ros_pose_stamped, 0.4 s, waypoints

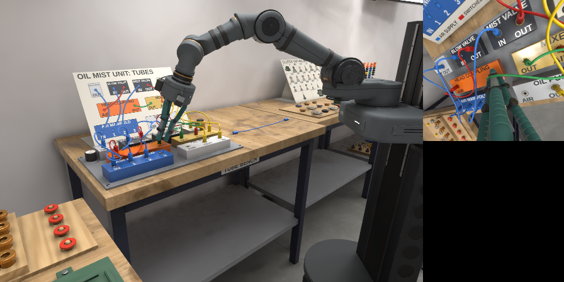R 793 111 889, 37 -2 -93, -49 -86 -18, 16. Base. Camera 566 995 1184, 6 -94 -33, -100 -7 0
pose: {position: {x: 0.7934, y: 0.1105, z: 0.8892}, orientation: {x: -0.946, y: 0.265, z: -0.182, w: 0.042}}
gripper: {position: 0.0163}
base: {forward: 0.0000, left: 0.0000, turn_left: 0.000}

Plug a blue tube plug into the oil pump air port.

pose: {position: {x: 0.7907, y: 0.1102, z: 0.8926}, orientation: {x: -0.946, y: 0.264, z: -0.183, w: 0.043}}
gripper: {position: 0.0282}
base: {forward: 0.0001, left: 0.0001, turn_left: 0.000}
